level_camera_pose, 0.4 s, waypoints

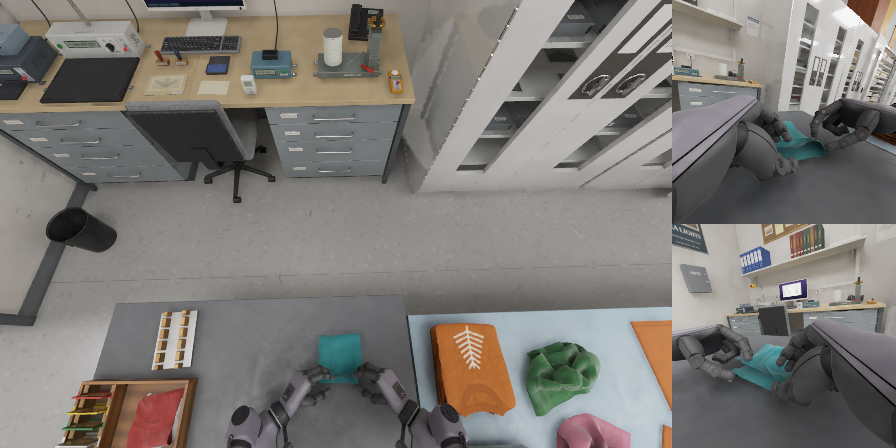R 68 896 -109, -77 63 9, -16 -33 93, 23, tips 15 28 124, 22 66 125, 5 66 126, -11 40 66, -27 37 59. L -24 897 -115, 80 60 8, -16 33 -93, 23, tips 15 -27 125, 22 -66 125, 5 -66 125, -11 -40 66, -27 -37 60. Base. Camera 1732, 0 91 41, 100 0 0
R517724223423563509484467593023t500500500i500500500m500500500r500500500l500500500 L494724221580560508484533407023t500500500i500500500m500500500r500500500l500500500 B500500500

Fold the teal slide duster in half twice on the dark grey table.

R517724220423563507484470594023t500499500 L494724219579561506484530406024
